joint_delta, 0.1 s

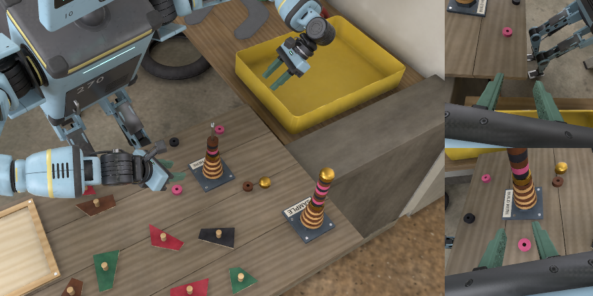R joints 133 41 -108 105 -51 40 -46, 509 -47 105, 1 73 -68, 100 0 1, 41. L joints 143 73 -117 87 140 -93 80, 443 389 116, -27 -65 -71, -93 37 1, 48. Torso joints 355. Base. Camera 1081 -412 1033, -46 43 -78, 67 74 1

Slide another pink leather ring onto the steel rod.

R476513488505481498483500 B500500500
